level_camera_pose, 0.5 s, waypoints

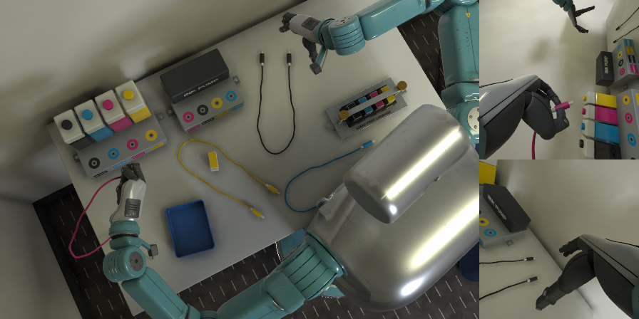R 149 1215 534, 0 100 0, -66 0 75, 96, tips 15 -12 123, 21 106 124, 4 106 125. L -273 1148 183, -44 62 65, -43 50 -76, 1, tips 18 -35 106, 19 -58 108, 6 -45 63. Base. Camera 1407, 0 98 18, 100 0 0
R537804384500600500434500575096t500500500i500500500m500500500 L432787296456562565457550424001t500500500i500500500m500500500 B500500500

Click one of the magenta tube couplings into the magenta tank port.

L425813318459556572421519441000t502483490i504518487
